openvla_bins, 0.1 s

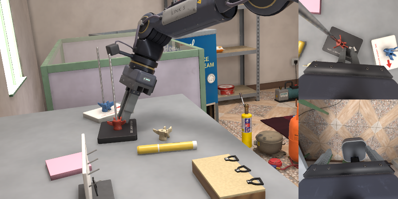R 470 -95 824, 8 96 26, 94 -16 30, 110. L -63 41 862, -35 93 8, -37 -22 91, 14. Camera 294, -8 -96 -26

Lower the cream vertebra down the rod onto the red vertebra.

128 128 128 128 128 128 255 131 124 127 127 130 128 32
